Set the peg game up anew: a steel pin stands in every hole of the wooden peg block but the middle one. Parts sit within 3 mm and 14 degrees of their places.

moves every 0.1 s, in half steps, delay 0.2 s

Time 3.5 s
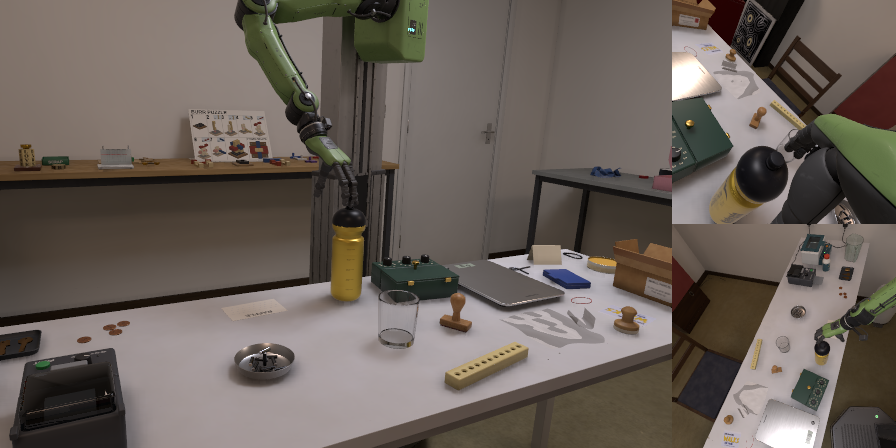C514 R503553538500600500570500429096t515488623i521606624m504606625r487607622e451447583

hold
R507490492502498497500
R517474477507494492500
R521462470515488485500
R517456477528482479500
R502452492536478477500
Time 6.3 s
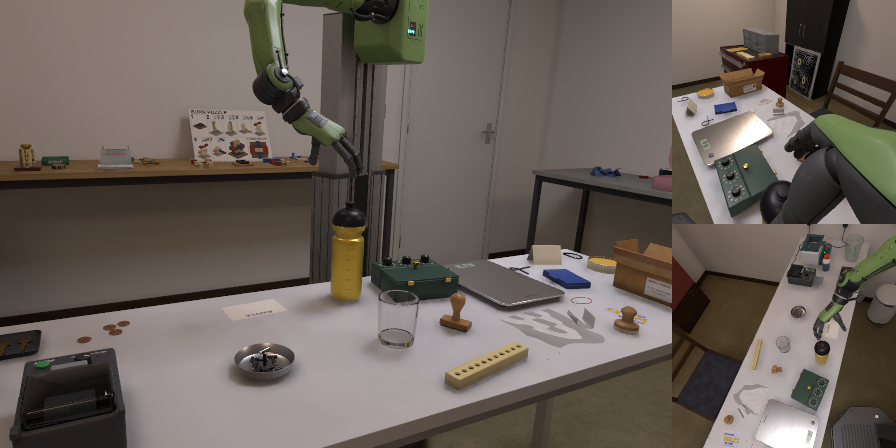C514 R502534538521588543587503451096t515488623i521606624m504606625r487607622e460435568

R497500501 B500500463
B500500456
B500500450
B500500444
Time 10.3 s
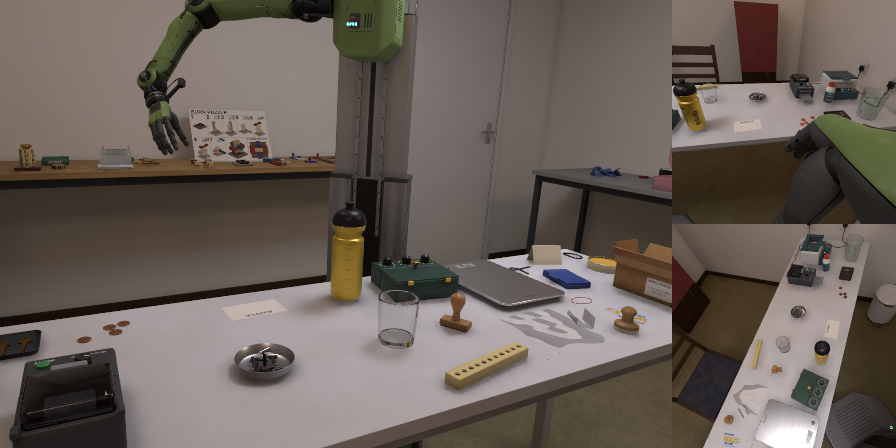C514 R392534615548588502499503400096t515488623i521606624m504606625r487607622e397435660

B558504580
B558505580
R504498500 B557505579
B555504575
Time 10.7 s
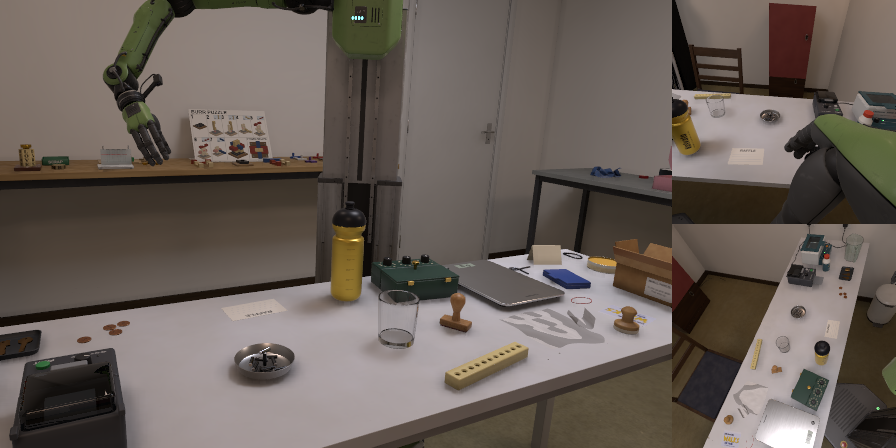C514 R401534553546588515525503403096t515488623i521606624m504606625r487607622e394435605

B552504569
B548503565
B543503559
B538503552
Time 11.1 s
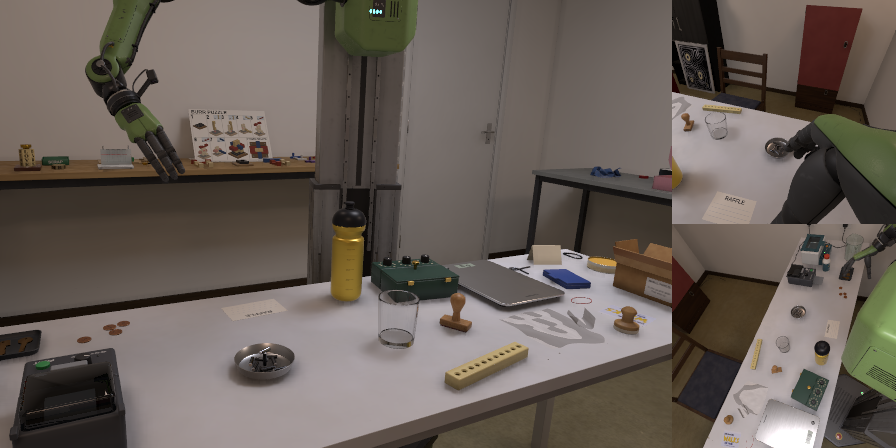C514 R423534503541588525547503412096t515488623i521606624m504606625r487607622e404435552

B532502544
R498500503 B526502533
R497500505 B519501524
B511501516
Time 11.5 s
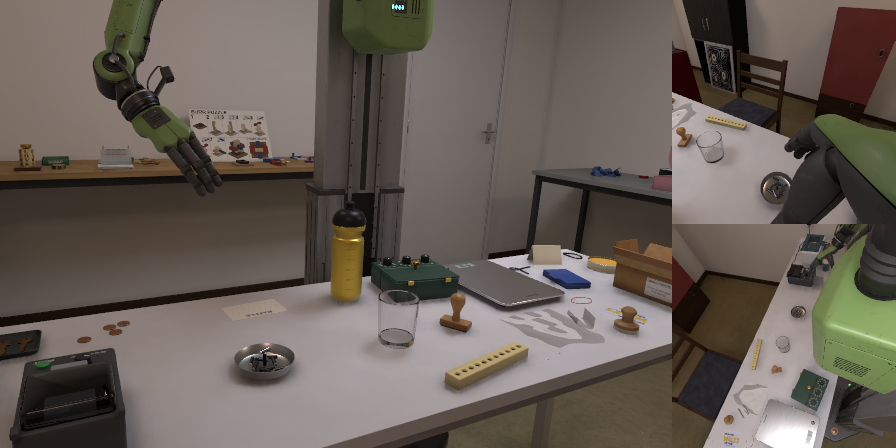C514 R445534471536588532561503421096t515488623i521606624m504606625r487607622e418435516

R496500507 B504501508
B498501510
B493501522
R500498500 B488501538
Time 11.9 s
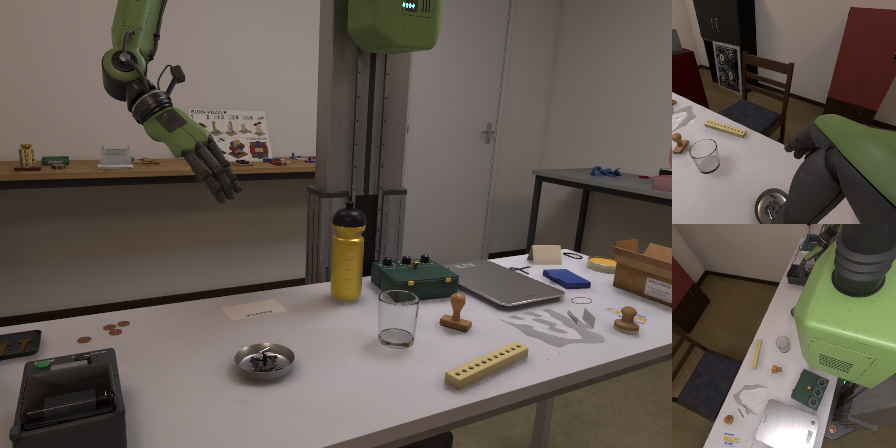C514 R452534462535588533564503424096t515488623i521606624m504606625r487607622e423435506

R504498497 B483500552
B480500563
R504498500 B477499572
B475499578
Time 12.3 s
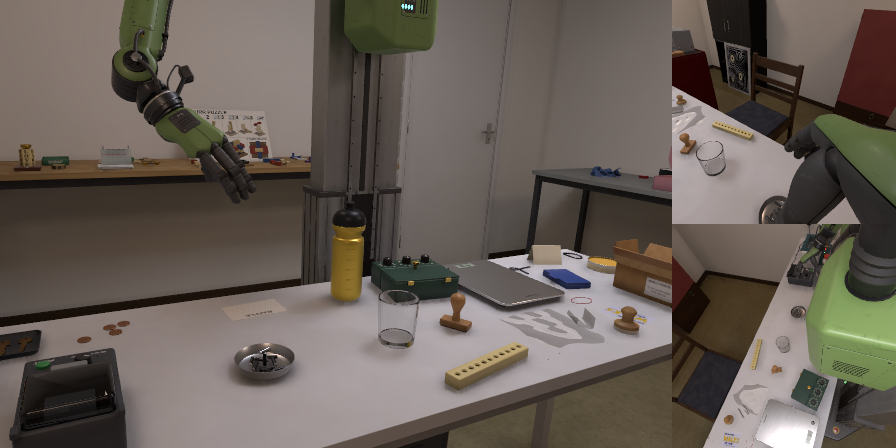C514 R459534460532588536570503429096t515488623i521606624m504606625r487607622e427435502

B474498582
R500500500 B474498583
B474498580
B476498573
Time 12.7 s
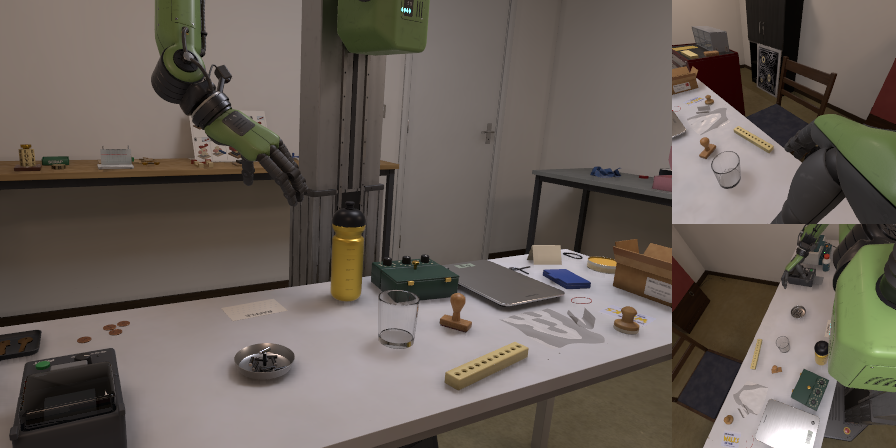C514 R480534457524588541584503445096t515488623i521606624m504606625r487607622e440435491

B479499565
B483499552
R498502499 B488499539
B493499524
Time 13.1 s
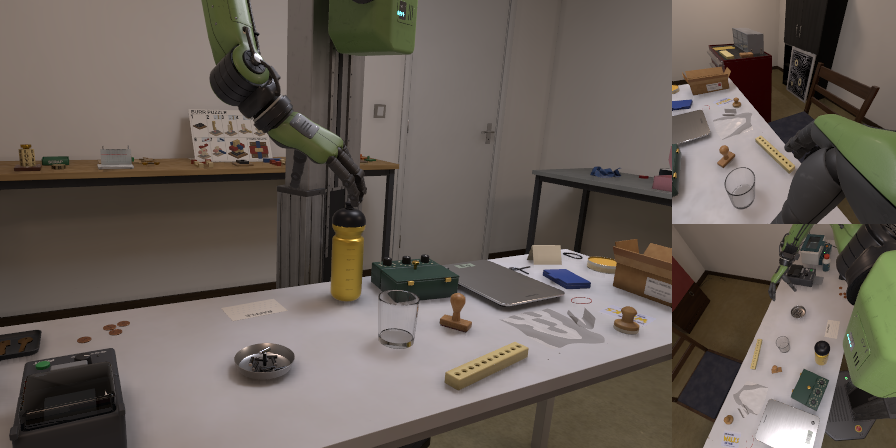C514 R501534458515588545593503463096t515488623i521606624m504606625r487607622e454435483

hold
R498500499
hold
hold
